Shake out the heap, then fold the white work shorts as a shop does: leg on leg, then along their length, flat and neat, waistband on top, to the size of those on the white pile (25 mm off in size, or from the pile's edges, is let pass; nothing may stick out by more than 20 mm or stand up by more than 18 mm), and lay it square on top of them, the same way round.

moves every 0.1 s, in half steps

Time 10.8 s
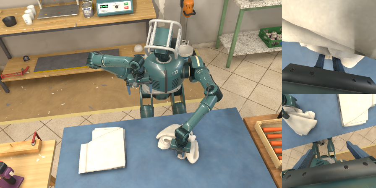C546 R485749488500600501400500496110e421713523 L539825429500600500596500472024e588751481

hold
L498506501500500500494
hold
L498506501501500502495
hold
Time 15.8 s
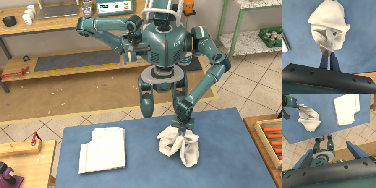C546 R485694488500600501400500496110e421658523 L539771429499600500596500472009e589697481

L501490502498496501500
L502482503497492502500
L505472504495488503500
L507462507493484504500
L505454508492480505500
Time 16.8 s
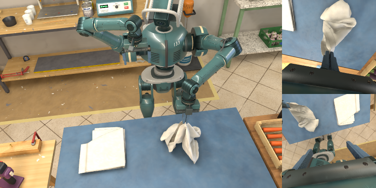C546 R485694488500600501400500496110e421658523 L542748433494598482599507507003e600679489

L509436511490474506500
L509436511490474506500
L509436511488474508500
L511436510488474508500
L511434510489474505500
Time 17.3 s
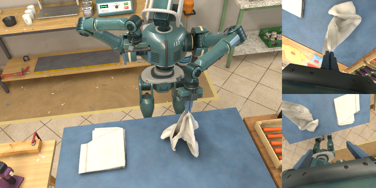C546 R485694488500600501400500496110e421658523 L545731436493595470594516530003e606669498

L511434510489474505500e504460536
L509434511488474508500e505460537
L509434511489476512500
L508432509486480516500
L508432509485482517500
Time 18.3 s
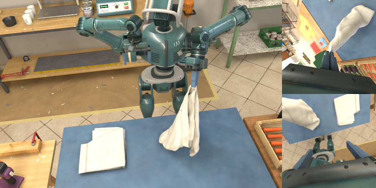C546 R485694488500600501400500496110e421658523 L549695441487582444569548554003e615654519

L509428511485480517500
L509426511486482519500e517496522
L509424511486482519500e515498519
L511426510486480516500e511498517
L511424510485480517500e509498513
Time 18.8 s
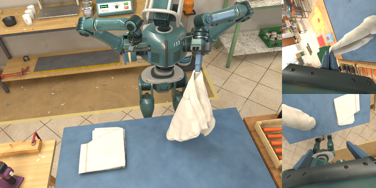C546 R485694488500600501400500496110e421658523 L552673444486570430547567558003e618652525

L509424511485482517500e510500508
L509428511486482516500e506500506
L510436508488484515500e500496507
L509448506489486512500e499498506
L506458506491490508500e501502497
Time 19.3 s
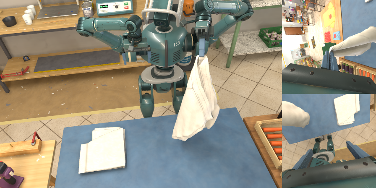C546 R485694488500600501400500496110e421658523 L555657446488560421529578555003e620652527

L503472505494494506500
L501482502496496505500
L501492502
hold
hold
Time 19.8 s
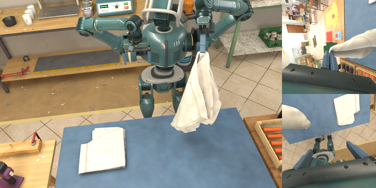C546 R485694488500600501400500496110e421658523 L555653447489558419525581554003e620652527

hold
hold
hold
hold
hold
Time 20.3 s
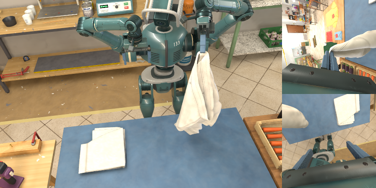C546 R485694488500600501400500496110e421658523 L555653447489558419525580554003e620652527

L500498500
hold
hold
hold
hold
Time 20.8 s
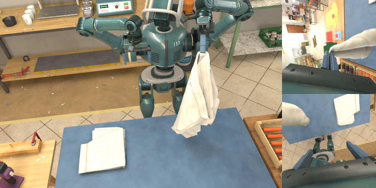C546 R485694488500600501400500496110e421658523 L555653447489558419525580554003e620652527

hold
hold
hold
hold
hold
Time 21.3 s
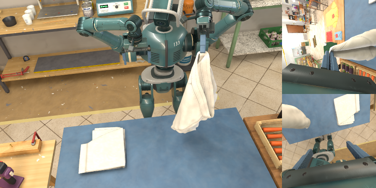C546 R485694488500600501400500496110e421658523 L555653447489558419525580554003e620652527

hold
hold
hold
hold
hold
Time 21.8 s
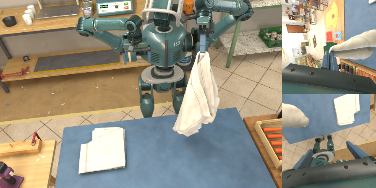C546 R485694488500600501400500496110e421658523 L555653447489558419525580554003e620652527

hold
hold
hold
hold
hold
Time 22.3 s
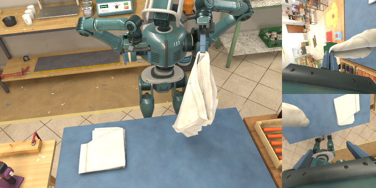C546 R485694488500600501400500496110e421658523 L555653447489558419525580554003e620652527

hold
hold
hold
hold
hold
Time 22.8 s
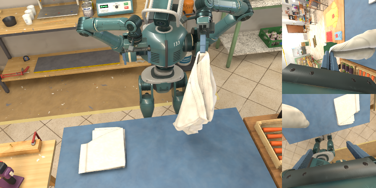C546 R485694488500600501400500496110e421658523 L555653447489558419525580554003e620652527

hold
hold
hold
hold
hold
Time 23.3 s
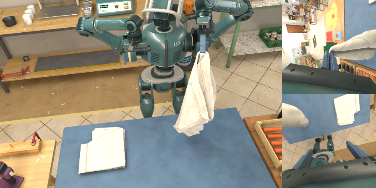C546 R485694488500600501400500496110e421658523 L555653447489558419525580554003e620652527

hold
hold
hold
hold
hold
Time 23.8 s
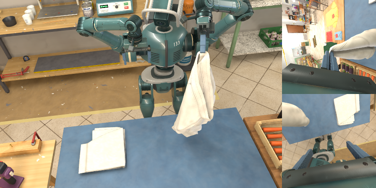C546 R485694488500600501400500496110e421658523 L555653447489558419525580554003e620652527

hold
hold
hold
hold
hold
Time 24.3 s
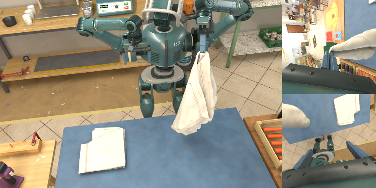C546 R485694488500600501400500496110e421658523 L555653447489558419525580554003e620652527

hold
hold
hold
hold
hold
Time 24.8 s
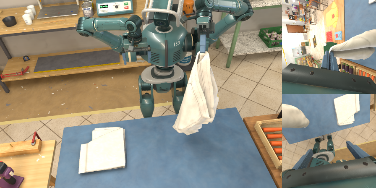C546 R485694488500600501400500496110e421658523 L555653447489558419525580554003e620652527

hold
hold
hold
hold
hold
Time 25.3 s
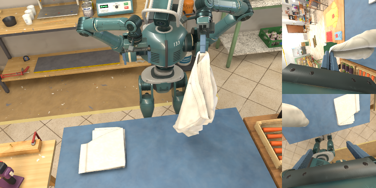C546 R485694488500600501400500496110e421658523 L555653447489558419525580554003e620652527

hold
hold
hold
hold
hold
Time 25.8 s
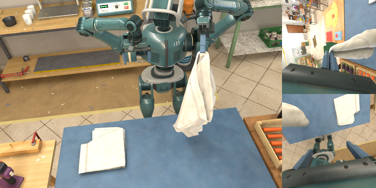C546 R485694488500600501400500496110e421658523 L555653447489558419525580554003e620652527

hold
hold
hold
hold
hold
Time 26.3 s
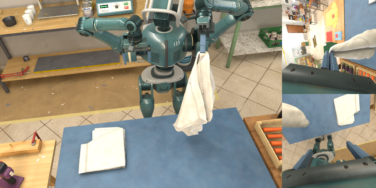C546 R485694488500600501400500496110e421658523 L555653447489558419525580554003e620652527

hold
hold
hold
hold
hold
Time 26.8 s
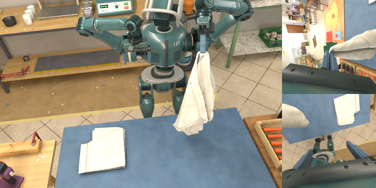C546 R485694488500600501400500496110e421658523 L555653447489558419525580554003e620652527

hold
hold
hold
hold
hold
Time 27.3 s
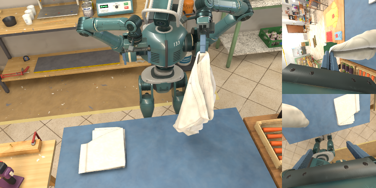C546 R485694488500600501400500496110e421658523 L555653447489558419525580554003e620652527

hold
hold
hold
hold
hold
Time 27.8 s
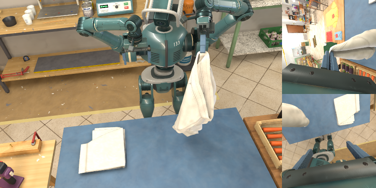C546 R485694488500600501400500496110e421658523 L555653447489558419525580554003e620652527

hold
hold
hold
R497502499501502497500 L499498503498502501500
R493506497502506496500 L498500504498506501500
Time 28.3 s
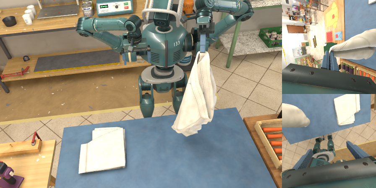C546 R485694488501600501400501497110e421658523 L555653447488557419525581553003e620652527

R492508495504510495497 L496500505500510500500
R491510494505512492500 L496500505500516500500
R490512492505514490500 L495500508500518500500
R486514490505516490500 L495500510500520500500
R484516489506520487497 L493500512498524501500
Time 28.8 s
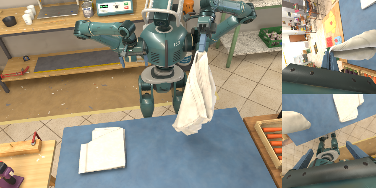C546 R482697485510599505401510511104e416662523 L554653449475557422534581548003e624655526

R485518488507522486500 L493500512498528501500
R485518488507522486500 L491502513500528500500
R485518488507522486500 L491502513500526500500
R485518488507522486496e473536498 L493500514500526500500
R487520487507522486500 L494500516500528500500
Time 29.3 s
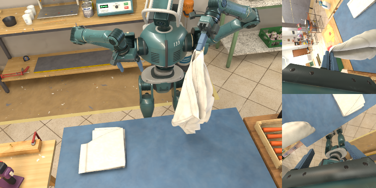C546 R478702482525596509408521533100e409671524 L552654453456557431545581538003e630661524

R489520486506522484500 L493500514500528500500
R490518488506522484500 L493502514498528501500
R491520489507522486496 L492502517499528503500
R491520489507522486500 L492502517501528502500
R492520488507522486500 L494500516500526500500
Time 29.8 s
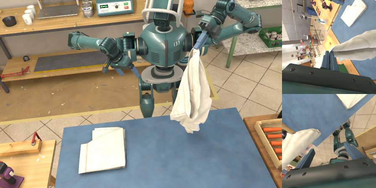C546 R475708479541591508421531553096e403679526 L550655457439557445553581525003e633667521

R494520487507522486500 L492500517500526500500e505512492
R495520489507522486495 L492500517500528500500e502510492
R498520489506520487500 L495502518500528500500
R498520489507520486500 L495502518500528500500
R501520490509520485500 L495502518500526500500
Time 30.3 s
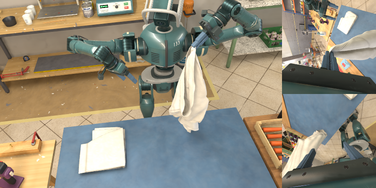C546 R474714475554584505438536570091e398687529 L548656461427557462558581510003e634671518

R501520490509520485500 L493502519500526500500
R503520493514514484500 L493500519500528500500
R506520494517508482497 L495500518501528502500
R505520492519506481500 L495502518501528502500
R503520493519506481500 L493502519500528500500
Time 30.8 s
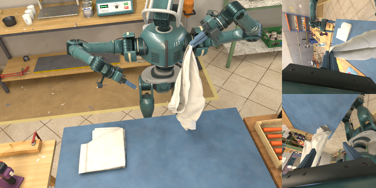C546 R475719473567573510452533581088e396693529 L546656466420557483559581495003e633674513

R504522495519506481500 L493502519500526500500
R504522495519506481497 L494500520500526500500
R504520495520506483500 L494500520500528500500
R506520494520506483500 L496502519500528500500e489502486
R506520494519506481500 L496502519500526500500
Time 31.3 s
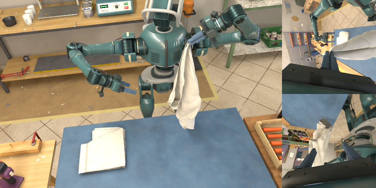C546 R477725472580558518462525589085e395697528 L545657472418558503556580480003e630676508

R504522495519506481500 L495502522500528500500
R504522495519506481500 L494502520501528502500
R506522494519506481497 L494502520501526502500
R506522494520506483500 L496500519500526500500
R506522494520506483500 L497500521498528501500
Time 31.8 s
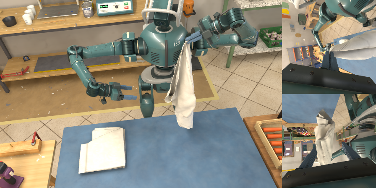C546 R478731470590539522471514595082e395702526 L544657477422558524549581467003e625677503

R507520496519506481500 L495502522500528500500
R507520496517506482500 L496502519500526500500
R506518494516506485500 L496500517500522500500
R507516496513504487500 L498500515500518500500e487496494
R505512497510502489500 L499500513501516502500
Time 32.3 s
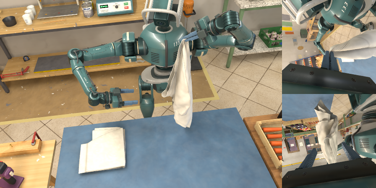C546 R480736469595523522477504597082e396705523 L543658482428558539541580457003e620678499

R503510498509502492500 L498500511501512502500
R502506499506502494500 L497500507500508500500
R500504500503502498500
L501498502500502500500
hold
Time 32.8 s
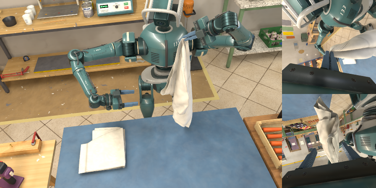C546 R480738469596518521479500598082e396706522 L542658483431557544538581455003e619678498

L500500500
hold
hold
hold
hold
